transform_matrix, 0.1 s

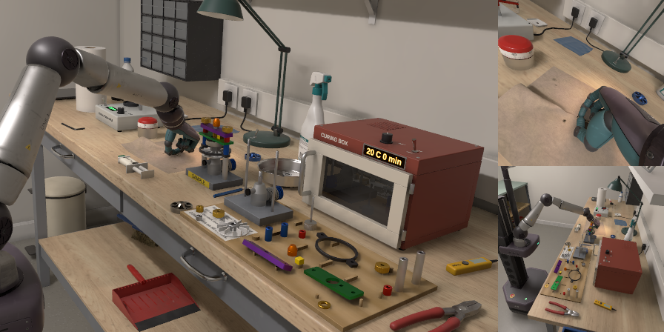R 653 380 -2, -7 26 -96, 97 25 0, 0, tips 18 37 106, 19 52 108, 6 45 63, -10 43 56, -22 42 51. Base. Camera -73 -907 456, 58 75 -31, 80 -59 7
matrix: -0.244 0.967 -0.071 0.653 0.931 0.254 0.263 0.380 0.272 -0.002 -0.962 -0.002; gripper: 0.000; thumb: 0.018 0.037 0.106; index: 0.019 0.052 0.108; middle: 0.006 0.045 0.063; ring: -0.010 0.043 0.056; little: -0.022 0.042 0.051
base: 0.000 0.000 0.000

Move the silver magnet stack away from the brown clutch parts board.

matrix: -0.244 0.967 -0.071 0.653 0.931 0.254 0.262 0.380 0.271 -0.002 -0.963 -0.003; gripper: 0.005; thumb: 0.018 0.031 0.106; index: 0.018 0.060 0.108; middle: 0.006 0.044 0.065; ring: -0.010 0.042 0.057; little: -0.022 0.041 0.053
